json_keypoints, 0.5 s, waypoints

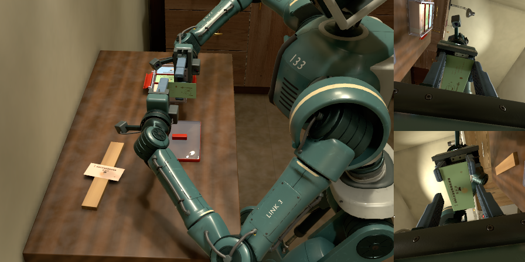R 385 -91 167, -1 100 0, 0 0 -100, 57. L 419 -58 166, 0 -100 1, 1 1 100, 45. Base. Camera 256 1009 849, 6 -80 -60, -100 -9 1
{"right": {"points": [386.1, -211.3, 167.2, 385.0, -91.1, 205.1, 384.8, -91.4, 128.4]}, "left": {"points": [418.8, 62.0, 164.4, 419.5, -57.5, 198.4, 419.0, -58.4, 133.7]}, "base": [0.0, 0.0, 0.000]}

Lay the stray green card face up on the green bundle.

{"right": {"points": [385.4, -197.2, 167.0, 384.5, -77.0, 204.8, 384.2, -77.4, 128.1]}, "left": {"points": [419.0, 61.8, 164.5, 419.6, -57.7, 197.8, 419.2, -58.6, 134.4]}, "base": [-0.1, -0.1, 0.000]}
